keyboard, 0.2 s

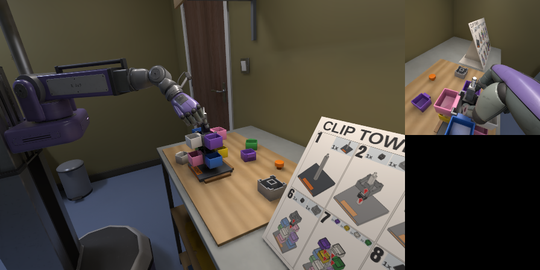R -13 203 664, 44 88 17, 37 -1 -93, 6, tips 16 27 122, 15 65 123, 7 33 70, -8 28 64, -18 31 56. Base. Camera 395, -3 34 94, 100 10 0

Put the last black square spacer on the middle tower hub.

> r4 thumb 0 -2 0 index 0 2 0 ring 1 0 0 little 1 0 0
